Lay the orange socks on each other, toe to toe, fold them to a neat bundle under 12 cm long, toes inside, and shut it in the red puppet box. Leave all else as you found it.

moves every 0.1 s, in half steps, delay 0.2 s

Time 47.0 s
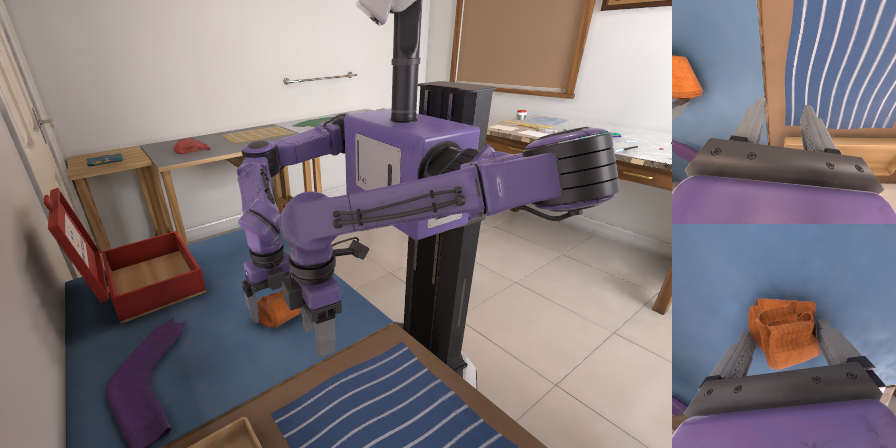C525 R463630414501600500586499552087e448567497 L490607367500600500541500409051e572534360

R500500500500500502460
R500500500500500500460
R500500500500500500460
hold
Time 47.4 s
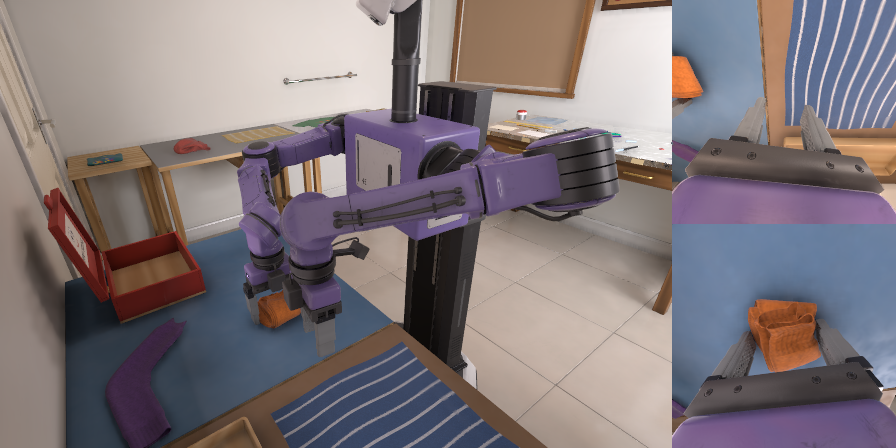C525 R463631414500600500586500552070e448568497 L490607367500600500541500409051e572534360

hold
R500500500500500500497
hold
hold
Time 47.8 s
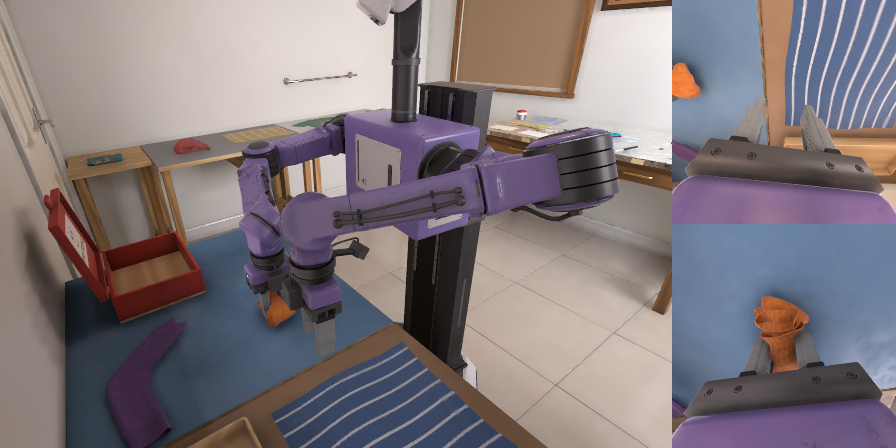C525 R463631414500600500586500552030e448568496 L490607367500600500541500409051e572534360

hold
R498486502
R498464502500502500500
R492436504498506502503e491468512
R490416506496512502500
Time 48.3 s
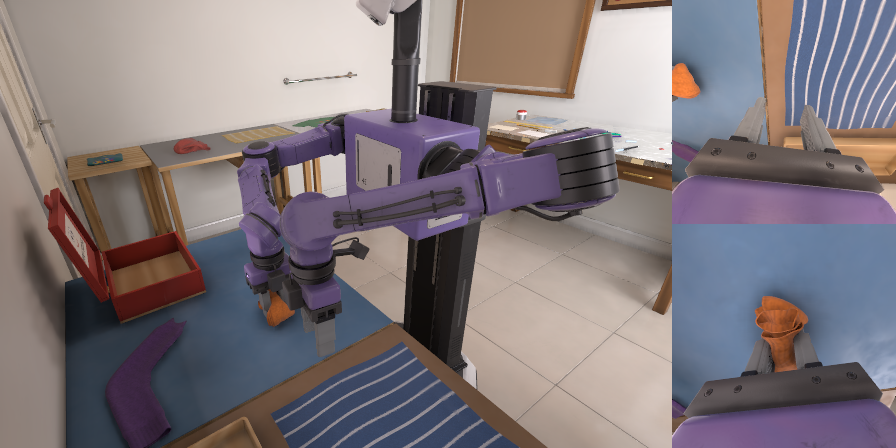C525 R463631414500600500586500552028e448567496 L490607367500600500541500409051e572534360

R480404509496520502497
R474400511494528502500e489436522
R471410513494530502500e491444522
R474426511494528502496e493456522
